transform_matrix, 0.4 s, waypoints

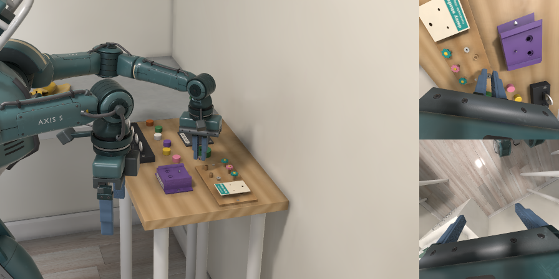R 394 -336 309, 0 0 -100, 0 100 0, 110. L 515 357 64, 2 1 -100, -99 17 -1, 11. Base. Camera 588 -1384 976, -2 90 -44, 100 5 4
right matrix: -1.000 0.001 0.000 0.394 0.001 1.000 0.000 -0.336 0.000 0.000 -1.000 0.309; gripper: 0.110
left matrix: -0.171 -0.985 0.016 0.515 -0.985 0.171 0.008 0.357 -0.011 -0.014 -1.000 0.064; gripper: 0.011
base: 0.000 0.000 0.000

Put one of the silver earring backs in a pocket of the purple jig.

left matrix: 0.274 -0.962 0.010 0.447 -0.962 -0.274 0.011 0.320 -0.008 -0.013 -1.000 0.063; gripper: 0.007
